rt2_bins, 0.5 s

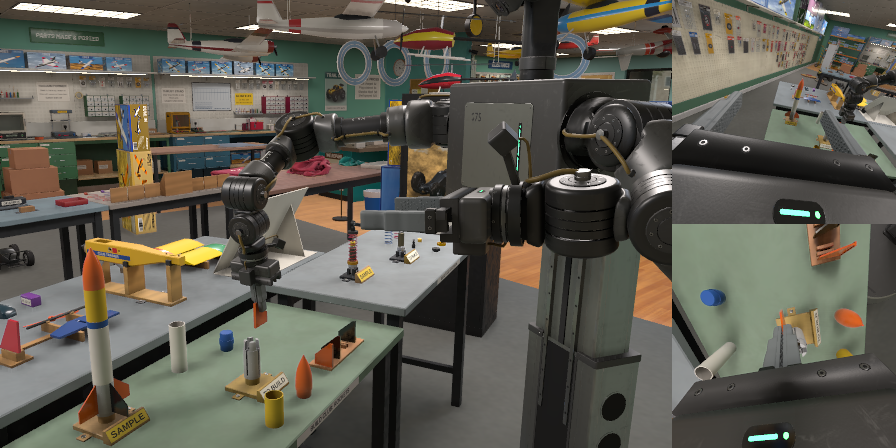R 514 -362 181, -12 -12 -99, -71 71 0, 1. L 481 312 538, 74 -67 -7, -67 -74 -4, 110. Base. Camera 747 910 668, -31 -93 -22, -95 32 0

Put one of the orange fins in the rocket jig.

0 132 145 113 127 129 125 255 128 128 128 128 128 128 0 128 128 128
